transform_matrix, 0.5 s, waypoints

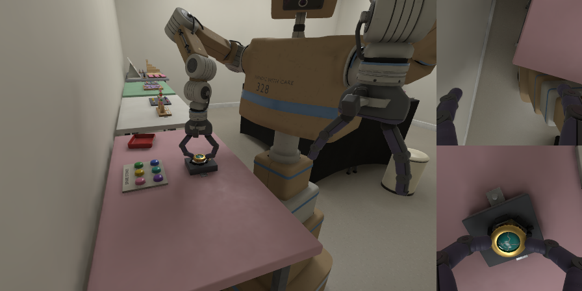R 354 -116 38, 0 0 -100, 73 -69 0, 40, tips 0 -29 131, 0 27 131. L 338 351 206, 0 0 -100, 0 -100 0, 126, tips 0 75 146, 0 -74 147. Base. Camera 740 463 397, -58 -71 -41, -78 63 1
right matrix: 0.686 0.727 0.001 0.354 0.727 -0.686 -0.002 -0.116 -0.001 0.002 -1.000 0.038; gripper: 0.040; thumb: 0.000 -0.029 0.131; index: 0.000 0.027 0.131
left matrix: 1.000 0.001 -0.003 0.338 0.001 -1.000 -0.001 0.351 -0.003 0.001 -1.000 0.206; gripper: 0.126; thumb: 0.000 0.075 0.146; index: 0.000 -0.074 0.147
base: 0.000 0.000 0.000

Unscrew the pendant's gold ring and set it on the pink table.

right matrix: 0.529 0.849 -0.002 0.354 0.849 -0.529 -0.002 -0.116 -0.002 -0.001 -1.000 0.040; gripper: 0.025; thumb: 0.000 -0.024 0.128; index: 0.000 0.016 0.126
left matrix: 1.000 0.001 -0.002 0.338 0.001 -1.000 0.001 0.351 -0.002 -0.001 -1.000 0.205
